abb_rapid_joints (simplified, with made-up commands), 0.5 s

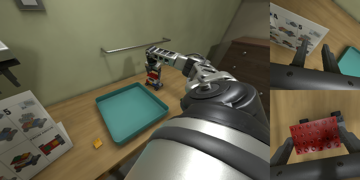R joints 49 73 -47 63 -120 84 80, 402 -661 854, -1 -33 -94, -100 6 -1, 94. L joints 103 11 -79 80 -103 101 75, 520 17 1079, 40 5 -92, 14 -99 0, 30. Torso joints 362. Base. Head -50 40. Camera 92 -60 1245, 49 -59 -64, -76 -64 0
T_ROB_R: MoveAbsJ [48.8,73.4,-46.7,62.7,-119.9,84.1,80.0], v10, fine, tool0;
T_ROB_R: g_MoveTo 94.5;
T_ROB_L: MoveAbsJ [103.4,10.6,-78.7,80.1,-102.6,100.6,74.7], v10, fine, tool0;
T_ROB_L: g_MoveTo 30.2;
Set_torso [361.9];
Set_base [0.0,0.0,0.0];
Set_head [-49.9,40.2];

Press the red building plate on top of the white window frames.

T_ROB_R: MoveAbsJ [48.8,73.9,-46.9,63.8,-119.8,84.9,80.7], v10, fine, tool0;
T_ROB_R: g_MoveTo 84.5;
T_ROB_L: MoveAbsJ [103.6,10.4,-78.6,79.7,-102.5,100.8,74.5], v10, fine, tool0;
Set_torso [360.5];
Set_base [-0.1,0.0,0.0];
